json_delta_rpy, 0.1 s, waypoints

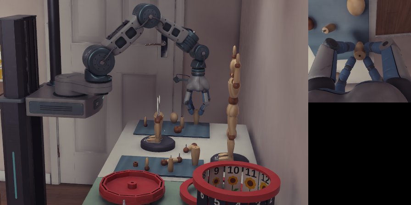R 597 108 73, 0 0 -100, 76 65 0, 35, tips 0 -28 157, 27 0 157, 0 26 158, -27 0 157. Base. Camera 620 -1902 631, -10 96 -25, 99 11 1

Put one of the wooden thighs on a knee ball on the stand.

{"arm": {"position": {"x": 0.3, "y": 0.3, "z": 0.1}, "grip": 0.16, "thumb": {"thumb_x": 0.0, "thumb_y": 4.0, "thumb_z": 0.0}, "index": {"index_x": -5.0, "index_y": 0.0, "index_z": 0.0}, "middle": {"middle_x": 0.0, "middle_y": -6.0, "middle_z": 0.0}, "ring": {"ring_x": 5.0, "ring_y": 0.0, "ring_z": 0.0}}}
